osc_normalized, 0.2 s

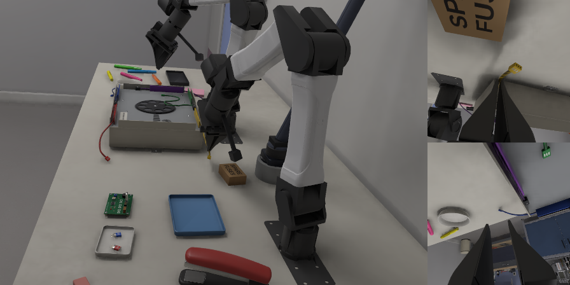R 247 -527 142, 51 -19 -84, 36 93 1, 26. L 158 -77 44, 5 -60 -80, 100 9 0, 3. Camera 403 918 489, -23 -89 -39, -97 20 10

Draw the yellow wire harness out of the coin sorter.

[0.000, 0.000, 0.000, 0.000, 0.000, 0.000, 0.31, 0.001, -0.017, -0.032, 0.001, -0.001, -0.005, 0.94]
